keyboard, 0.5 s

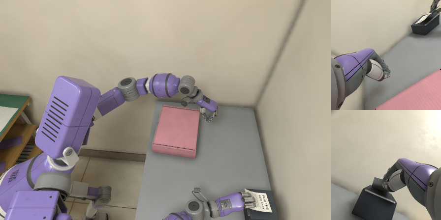R 332 885 331, 83 51 23, 53 -85 -4, 0, tips 15 43 123, 21 55 124, 4 56 125, -13 56 121. L 219 856 714, 10 99 -2, -97 11 24, 0, tips 15 -42 124, 21 -52 126, 4 -51 125, -13 -51 121. Base. Camera 1002, 1 74 67, 100 -1 0

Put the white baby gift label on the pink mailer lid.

R> d5 r11 s1 thumb 0 1 0
